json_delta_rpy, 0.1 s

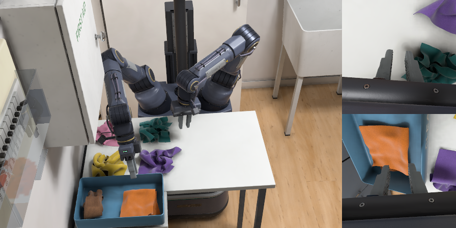R 674 -213 980, 43 13 -89, -90 4 -43, 30. L 418 -15 964, 0 -9 -100, 25 -97 9, 20. Base. Camera 1709 -53 2169, -75 -1 -66, 3 100 -5

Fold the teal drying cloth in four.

{"left": {"position": {"x": -0.2, "y": -11.3, "z": -4.7}, "rotation": {"roll": 0.5, "pitch": 0.1, "yaw": -2.9}}}
